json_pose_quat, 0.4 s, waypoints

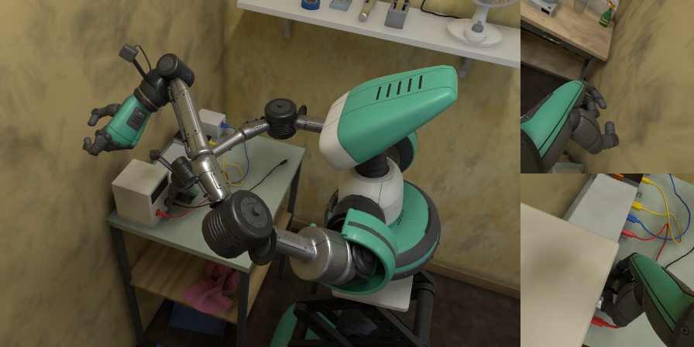R 609 -1 837, 35 32 -88, -1 -94 -34, 0, tips 15 38 106, 18 57 108, 6 45 63, -10 43 56, -22 41 51. L 622 260 1295, 89 7 -46, 27 -88 39, 14, tips 17 -27 107, 17 -67 108, 6 -44 74, -10 -40 66, -22 -39 60. Base. Camera 69 861 1901, 21 -70 -68, -94 -34 6
{"right": {"position": [0.609, -0.001, 0.837], "rotation": [0.170, -0.969, 0.038, -0.176], "gripper": 0.000, "thumb": [0.015, 0.038, 0.106], "index": [0.018, 0.057, 0.108], "middle": [0.006, 0.045, 0.063], "ring": [-0.010, 0.043, 0.056], "little": [-0.022, 0.041, 0.051]}, "left": {"position": [0.622, 0.260, 1.295], "rotation": [0.096, 0.824, 0.224, 0.511], "gripper": 0.014, "thumb": [0.017, -0.027, 0.107], "index": [0.017, -0.067, 0.108], "middle": [0.006, -0.044, 0.074], "ring": [-0.010, -0.040, 0.066], "little": [-0.022, -0.039, 0.060]}, "base": [0.000, 0.000, 0.000]}

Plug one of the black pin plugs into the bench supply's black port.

{"right": {"position": [0.609, -0.002, 0.836], "rotation": [0.170, -0.968, 0.039, -0.179], "gripper": 0.001, "thumb": [0.014, 0.035, 0.106], "index": [0.018, 0.059, 0.109]}, "left": {"position": [0.625, 0.260, 1.294], "rotation": [0.096, 0.825, 0.224, 0.510], "thumb": [0.017, -0.027, 0.106], "little": [-0.021, -0.039, 0.059]}, "base": [0.001, 0.000, 0.000]}
